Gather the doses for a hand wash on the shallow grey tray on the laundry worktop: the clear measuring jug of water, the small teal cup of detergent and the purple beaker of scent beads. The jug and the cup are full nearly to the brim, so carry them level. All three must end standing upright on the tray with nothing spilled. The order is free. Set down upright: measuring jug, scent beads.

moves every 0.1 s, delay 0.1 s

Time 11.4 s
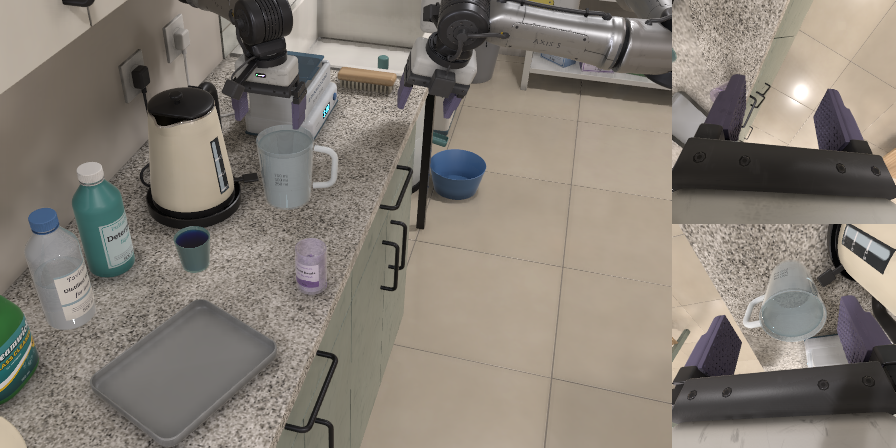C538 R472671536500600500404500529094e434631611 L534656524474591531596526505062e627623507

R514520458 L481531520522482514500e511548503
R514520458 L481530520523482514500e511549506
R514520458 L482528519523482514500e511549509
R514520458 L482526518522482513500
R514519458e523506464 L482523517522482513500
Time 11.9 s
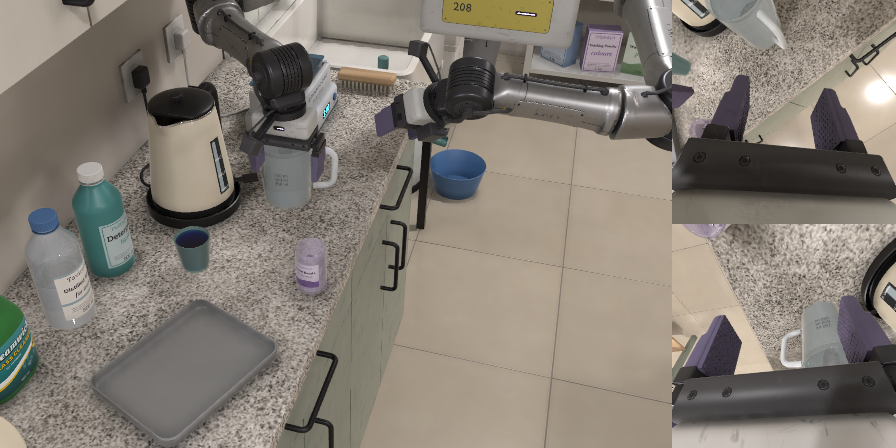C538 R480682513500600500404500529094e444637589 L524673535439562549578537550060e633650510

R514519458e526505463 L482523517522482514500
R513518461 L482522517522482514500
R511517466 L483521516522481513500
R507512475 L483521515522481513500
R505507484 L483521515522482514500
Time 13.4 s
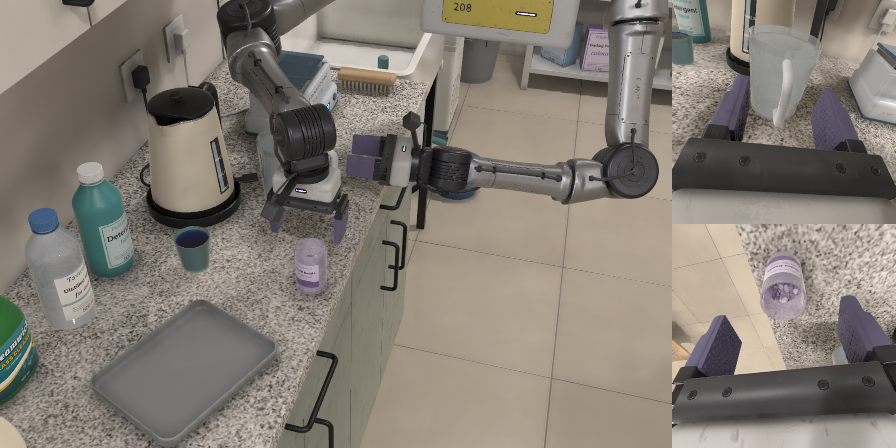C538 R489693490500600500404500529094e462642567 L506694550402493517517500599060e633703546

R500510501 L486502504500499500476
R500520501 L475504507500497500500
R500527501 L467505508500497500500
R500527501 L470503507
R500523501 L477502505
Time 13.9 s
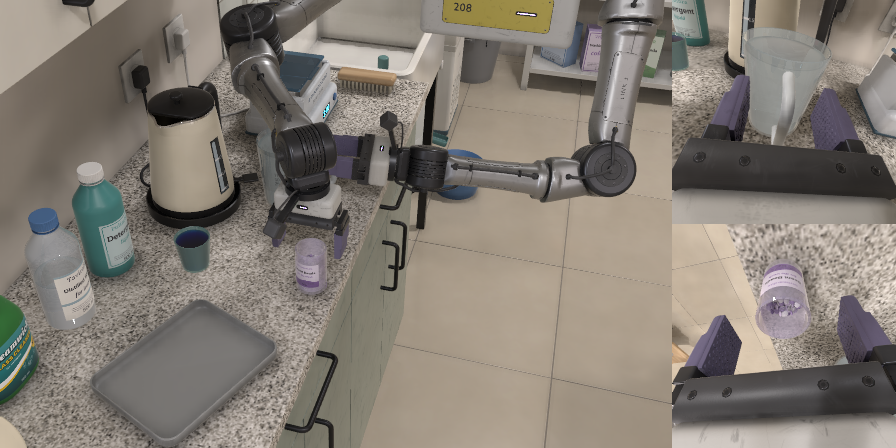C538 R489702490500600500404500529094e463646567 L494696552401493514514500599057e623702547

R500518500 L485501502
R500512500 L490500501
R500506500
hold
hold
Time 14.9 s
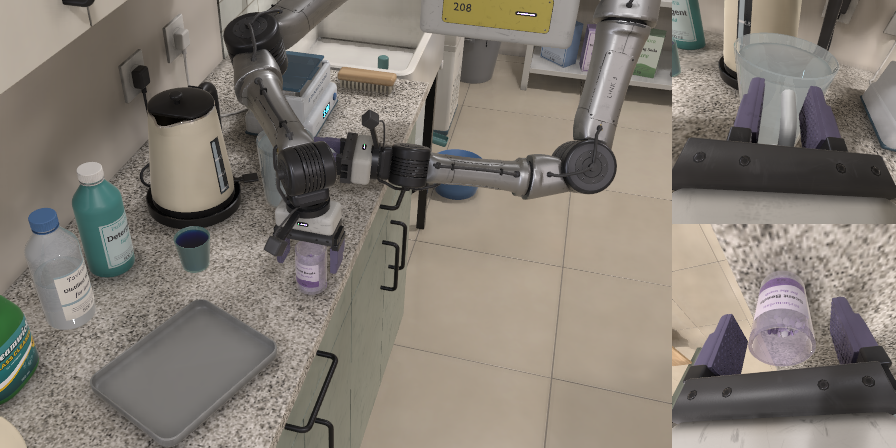C538 R489709491500600500404500529076e464650567 L488696553401493514514500599033e615703550

hold
hold
hold
hold
hold
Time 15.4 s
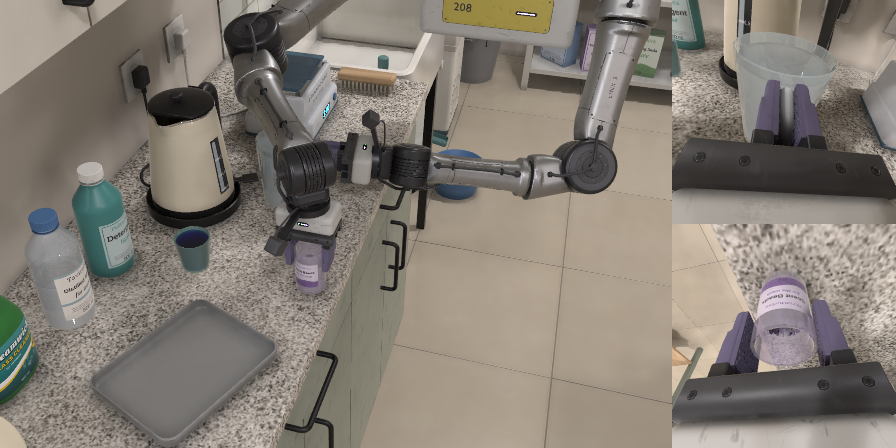C538 R489709491500600500404500529051e464650567 L488696553401493514514500599012e615703550

hold
hold
L499500500
hold
hold
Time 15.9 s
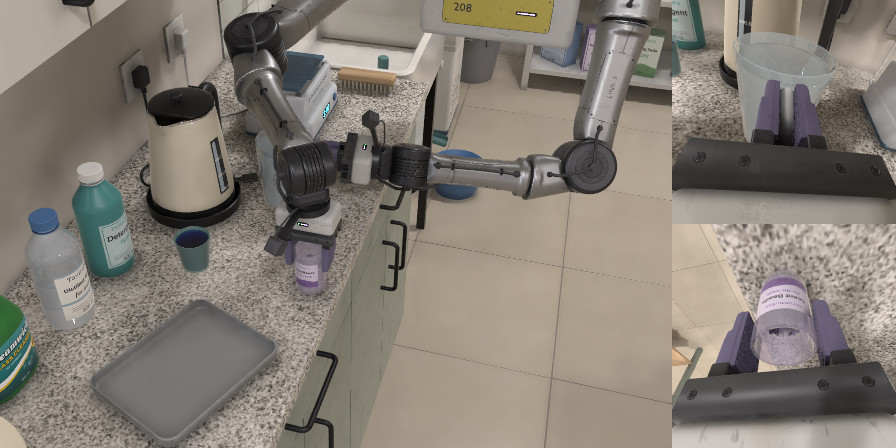C538 R489709491500600500404500529051e464650567 L488696553401493513513500599012e615703550

hold
hold
hold
R500495501 L500496500500500500500
R498489502e496492500 L501492500
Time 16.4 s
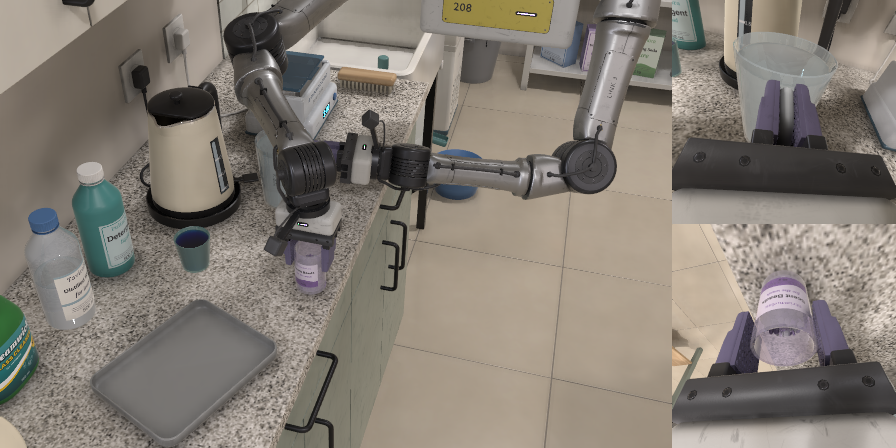C538 R489709491500600500404500529051e464650567 L488696553401493513513500599012e615703550

R494482507e489487506 L507484499
R488478514 L515478498
R482478523 L526478498
R477482532 L534480502
R477487535 L540482502
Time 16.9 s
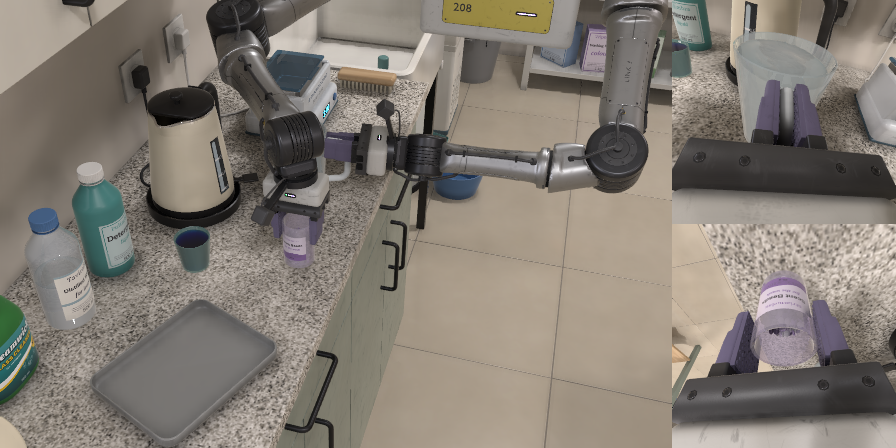C538 R483699499500600499404500529051e456645574 L497690552401496513513500599012e620684528

R479488529 L540483499
R485491520 L535486497e534497495
R491494512 L527487498
R495497505 L518490500
R498499501 L510493501
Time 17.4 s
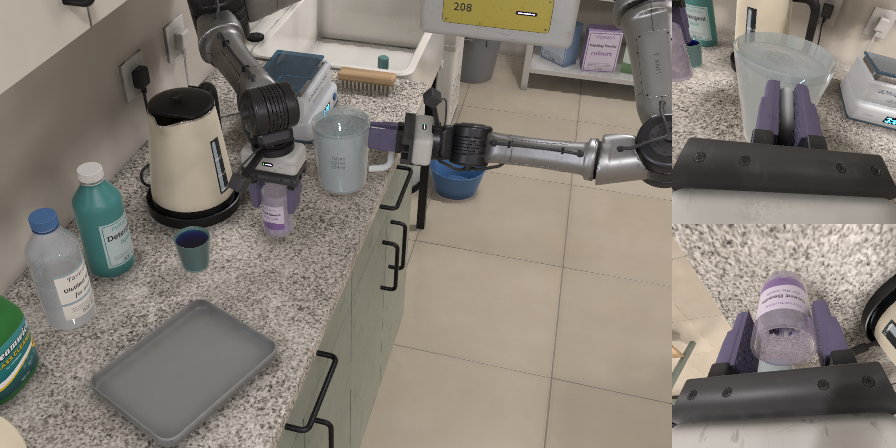C538 R474694511500600500404500529051e446642587 L516685551401496513513500599012e638675521

L504494501
hold
L499496501500500503500
hold
L499497501501500503500
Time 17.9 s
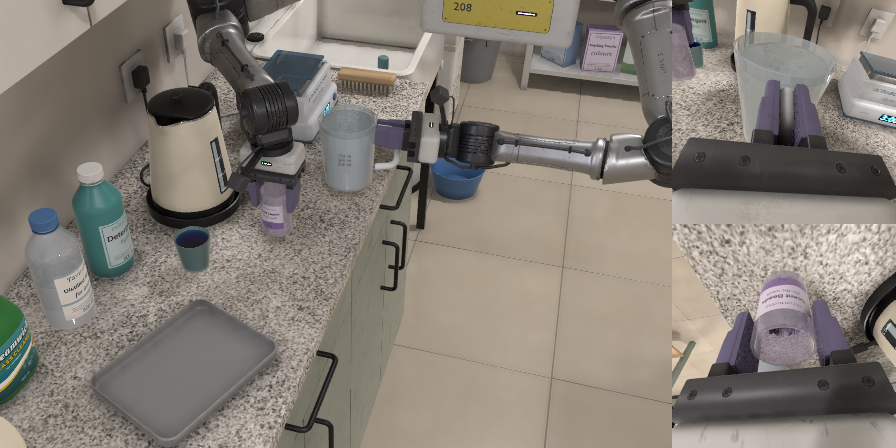C538 R474694511500600500404500529051e446642587 L518684551401495513513500599012e641675521

hold
L499497500500500503500
hold
hold
L500497501
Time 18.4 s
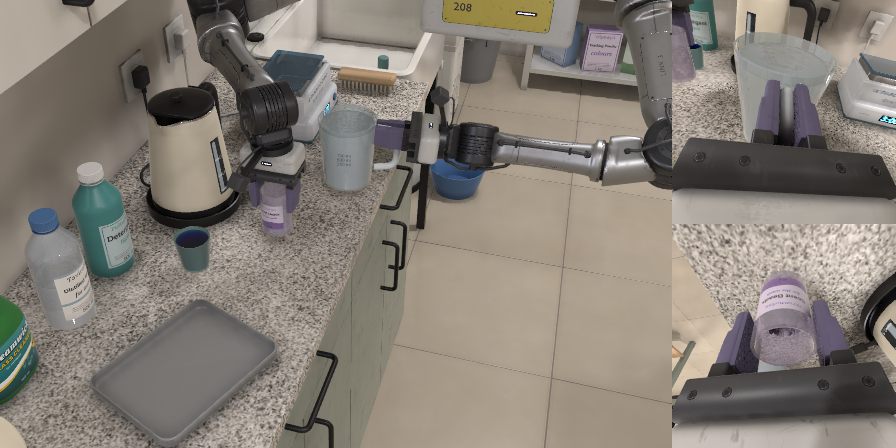C538 R474694511500600500404500529051e446642587 L518684551401494513513500599012e641677522

hold
L500496501
L499495501
hold
hold
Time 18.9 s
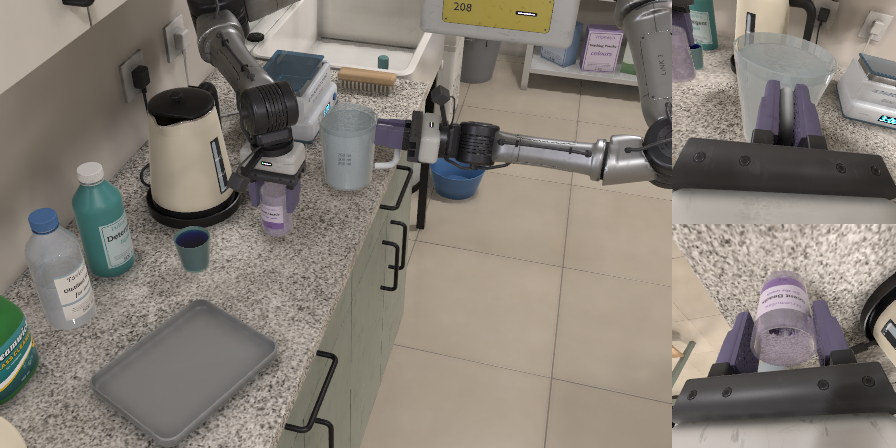C538 R474695511500600500404500529051e446642587 L518683551401494513513500599012e641677521

hold
hold
hold
B502500500
B508500500
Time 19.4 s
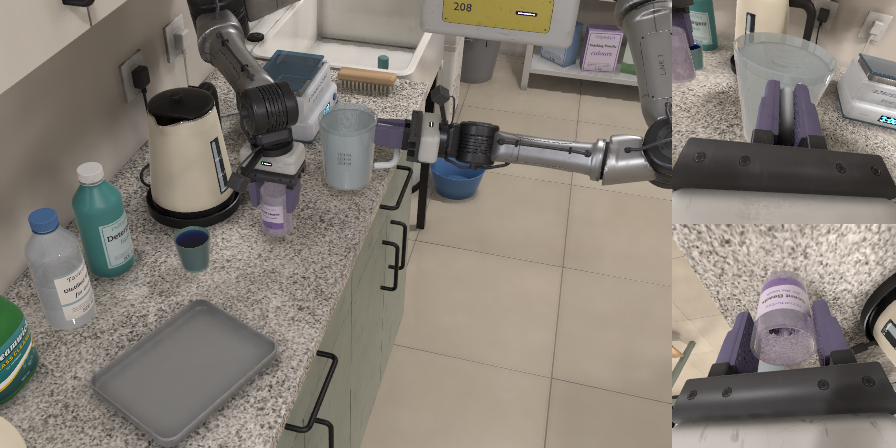C538 R474695511500600500404500529051e446642587 L518683551401494513513500599012e641677521

B518501500
B528501500
L499496497 B538500500
B546500501
B553500501
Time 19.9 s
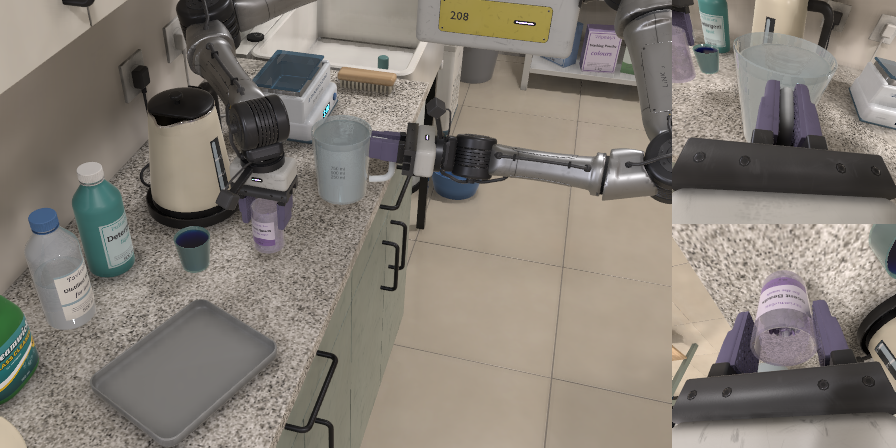C538 R470695497500600500404500529051e443642576 L514683538401494513513500599012e638677510

B559500501
B563500500
B566500500
B567501500
B567501501
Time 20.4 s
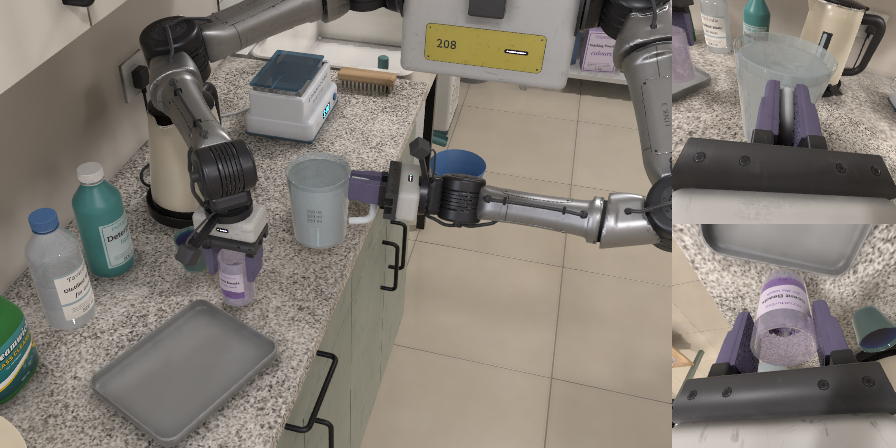C538 R460695464500600500404500528051e433642544 L504683505401494513513500599012e629677479

B565500501
B562500501
B557500500
B551500500
B544500500
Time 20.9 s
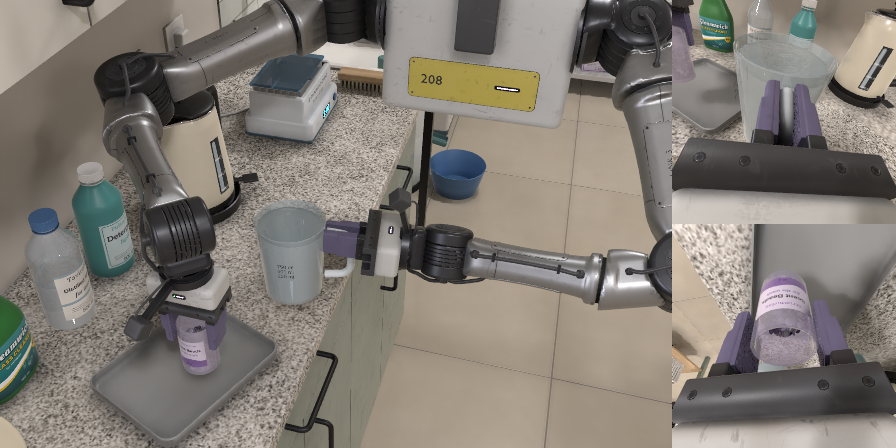C538 R451694431500600500404500528051e423642510 L495683472401494513513500599012e619677446

B536500500
B527500500
B517500501
B507500501
hold
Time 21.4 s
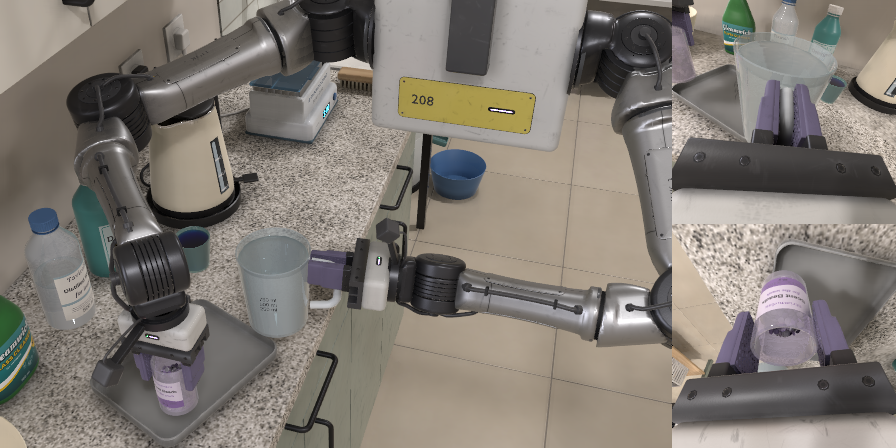C538 R447694416500600500404500528051e418642493 L490683457401494513513500599012e614677428

hold
hold
hold
L499498499
hold
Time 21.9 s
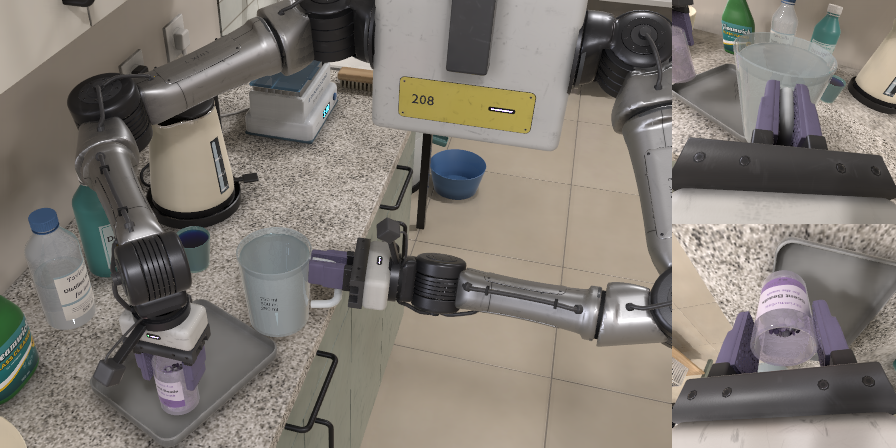C538 R447694417500600500404500528051e418642493 L490683458401494513513500599012e614677428

hold
hold
hold
hold
hold
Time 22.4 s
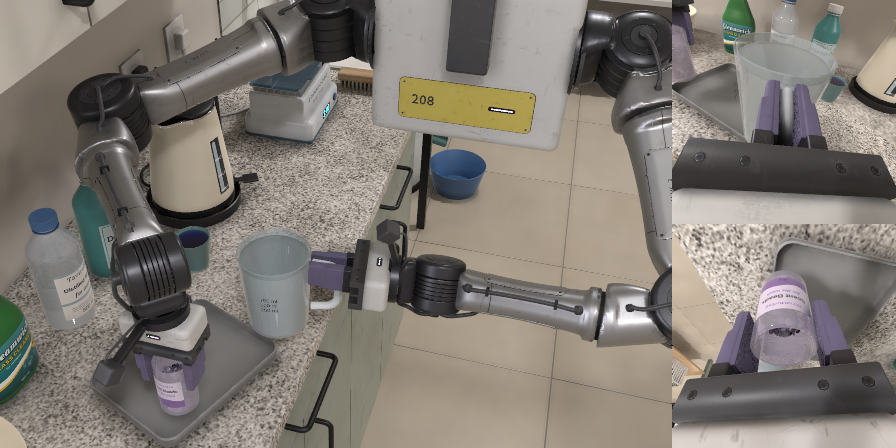C538 R447694416500600500404500528051e418642493 L490684457401494513513500599012e614677429

R496502503
R491507507
R487516511
R486524513
R490524509
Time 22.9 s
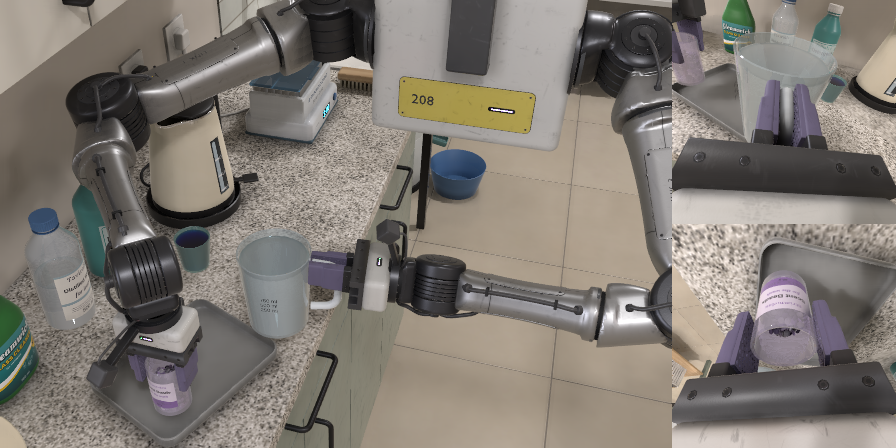C538 R443700420500600500404500528051e417643496 L490684457401494513513500599012e614677429

R495520504
R498514501 L500497500
R499509500500500500519
R499504499
hold
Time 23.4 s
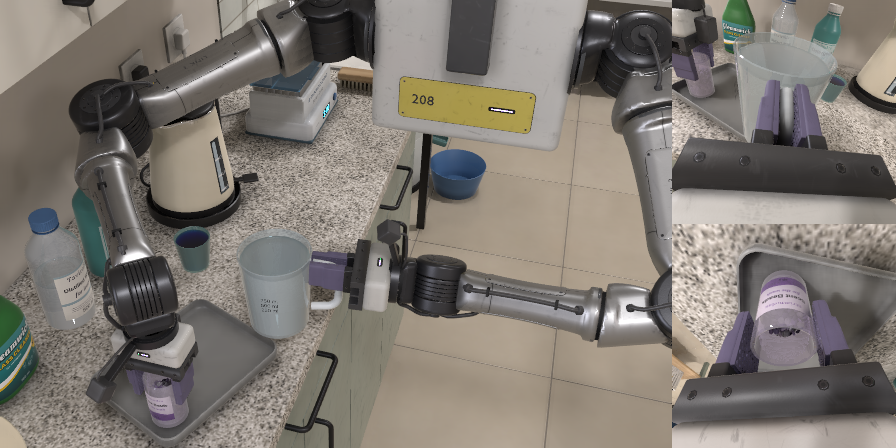C538 R441708422500600500404500528051e416648498 L491684457401494513513500599012e614677429

hold
hold
R500500500
hold
hold
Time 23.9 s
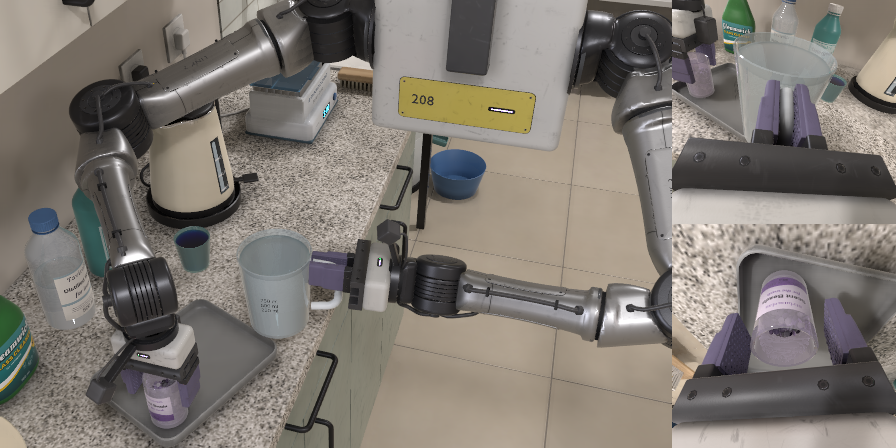C538 R441709422500600500404500528070e416648498 L491684457401494513513500599012e614677429

hold
R499493500
R499486500
R500477499
R500471500
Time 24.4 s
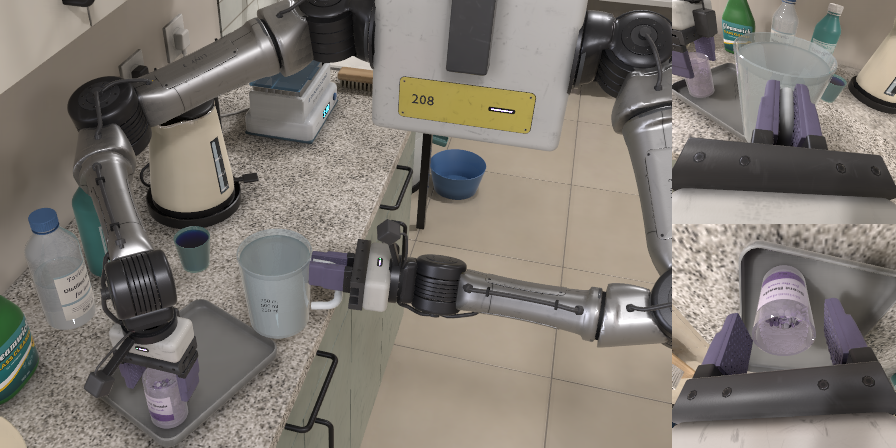C538 R441705422500600500404500528070e416647499 L491684457401494513513500599012e614677429

R499473505
R499479512501501500500e493487510 L499497501
R499487525502503499500
R498493537503504498524
R498500545504504498500
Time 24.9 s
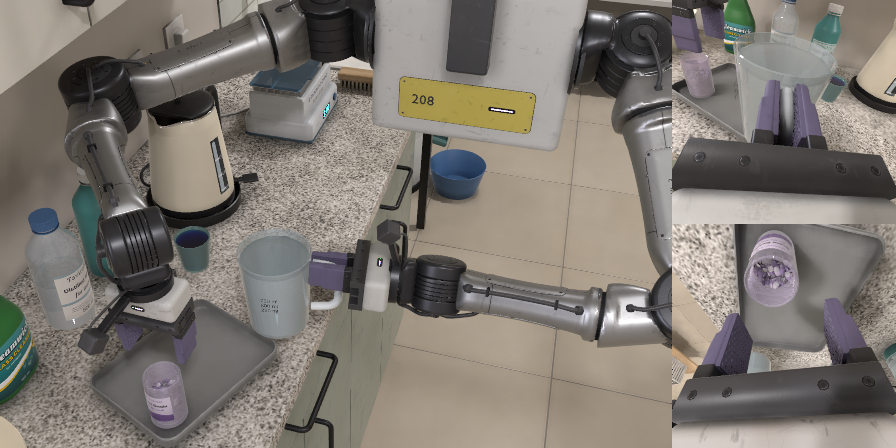C538 R440693430501600501405500531070e412641504 L490684457401494513513500599012e614677429

R499503549504504499500
R499505550504505499500
R498505550504505498500
R498504550504505498500
R498504550503505498500
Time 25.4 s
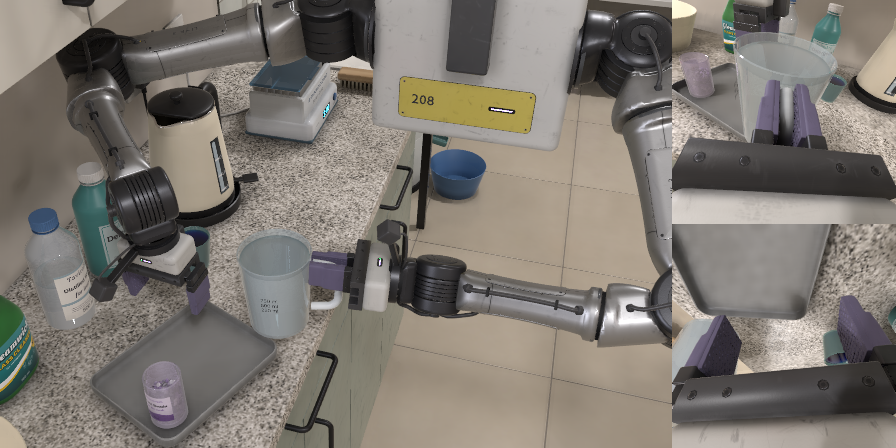C538 R439695457504600508408500539094e405639525 L490684457401494513513500599012e614677429

R498505550503505498500
R498505550504504498500
R499505549504504498500
R499504549504505498500
R498504546504505498500
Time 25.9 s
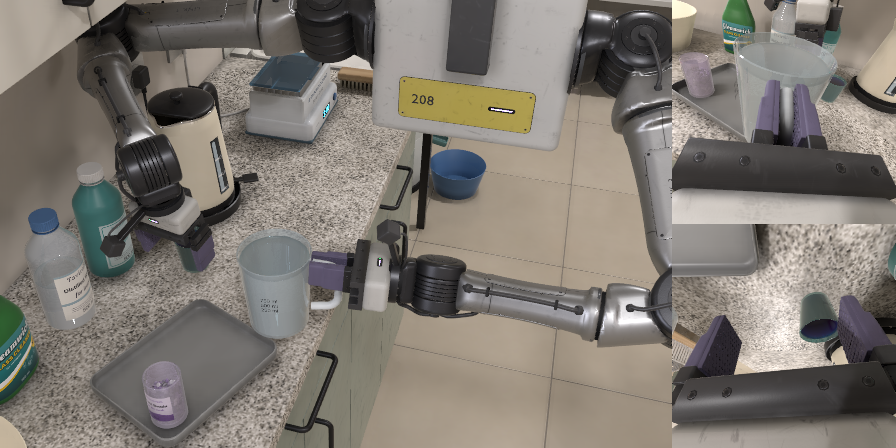C538 R437698484508599513412500547094e404634549 L490684457401494513513500599012e614677429

R498503541503504498500
R499502529502503499500
R499501518
R500501508
R500500502501500500500
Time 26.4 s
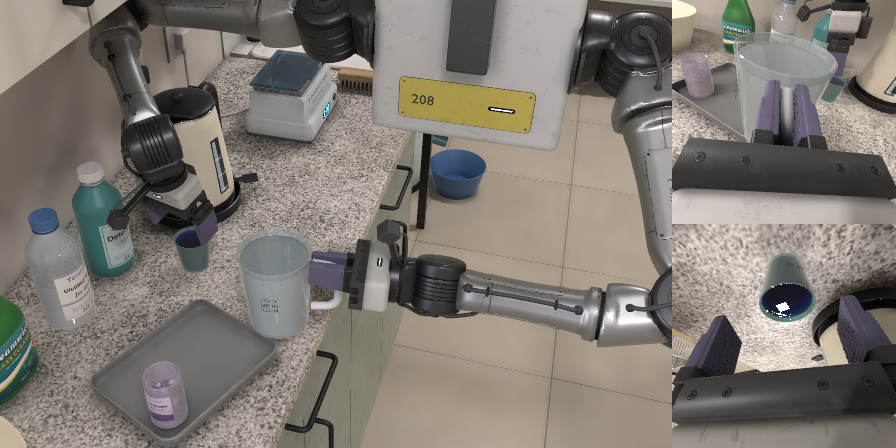C538 R437699501510598517414500552094e407627566 L490684457401494513513500599012e614677429

hold
hold
hold
hold
hold
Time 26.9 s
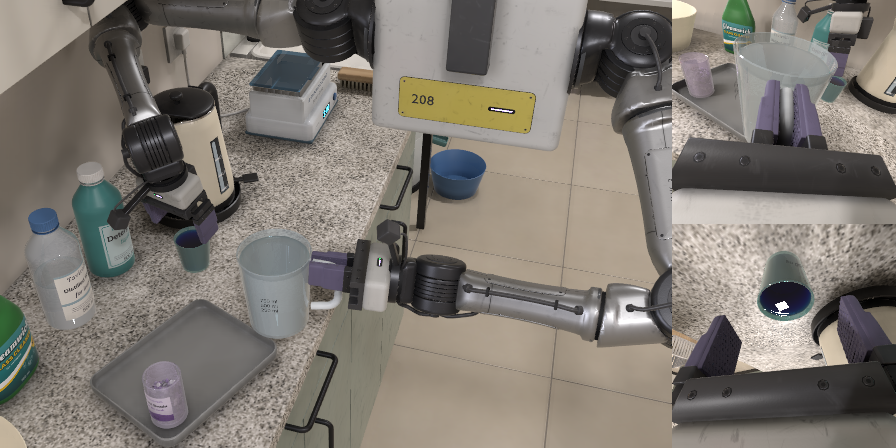C538 R437699502510598518414500552094e407626566 L490684457401494513513500599012e614677429

hold
hold
hold
R500504501
R501509502
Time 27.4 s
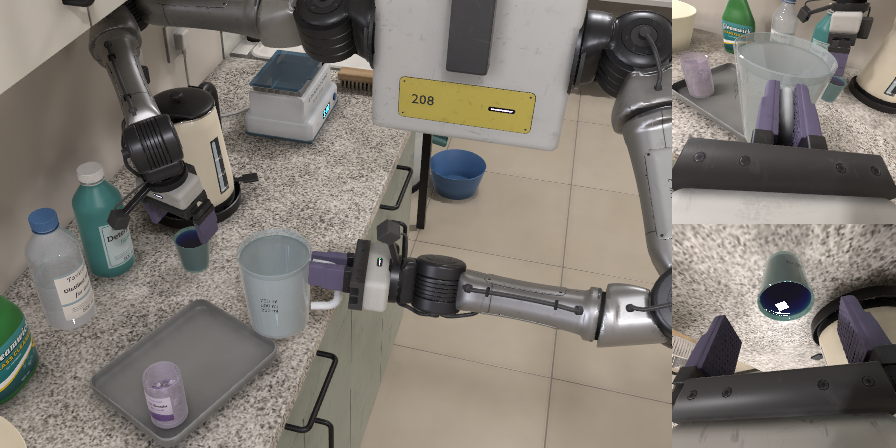C538 R437699501510598517414500552094e407626566 L490684457401494513513500599012e614677429

R502517505
R503524506
R503524506
R503521504
R502515502
